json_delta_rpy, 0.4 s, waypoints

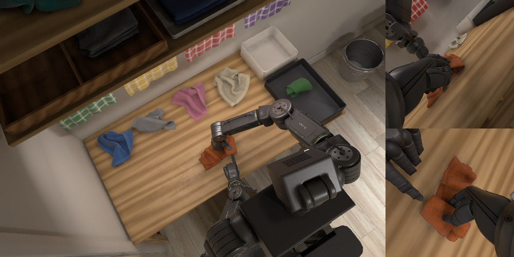R 449 -34 838, -13 -58 -80, 18 79 -59, 13, tips 13 26 105, 18 52 105, 3 52 105, -11 52 102, -23 53 92. L 340 -2 837, 35 -13 -93, -87 32 -37, 0, tips 28 -65 79, 24 -92 102, 5 -34 54, -8 -32 49, -19 -32 46. Base. Camera 57 228 2288, 36 -11 -93, -51 -85 -10

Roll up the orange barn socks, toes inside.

{"right": {"position": {"x": 2.2, "y": 9.0, "z": -1.3}, "rotation": {"roll": 16.4, "pitch": -3.8, "yaw": -0.8}, "grip": 0.27, "thumb": {"thumb_x": -0.4, "thumb_y": -4.6, "thumb_z": -0.3}, "index": {"index_x": 0.0, "index_y": 4.9, "index_z": 0.0}, "middle": {"middle_x": 0.0, "middle_y": 4.8, "middle_z": 0.0}, "ring": {"ring_x": 0.0, "ring_y": 4.8, "ring_z": 0.0}, "little": {"little_x": 0.0, "little_y": 6.0, "little_z": 0.0}}, "left": {"position": {"x": -0.1, "y": 0.1, "z": 0.0}, "thumb": {"thumb_x": 0.0, "thumb_y": 0.1, "thumb_z": 0.0}, "index": {"index_x": 0.0, "index_y": 0.1, "index_z": 0.0}, "middle": {"middle_x": 0.0, "middle_y": 0.0, "middle_z": -0.1}, "ring": {"ring_x": 0.0, "ring_y": 0.1, "ring_z": 0.1}, "little": {"little_x": 0.1, "little_y": 0.0, "little_z": -0.1}}, "base": {"forward": -0.1, "left": -0.1, "turn_left": 0.0}}
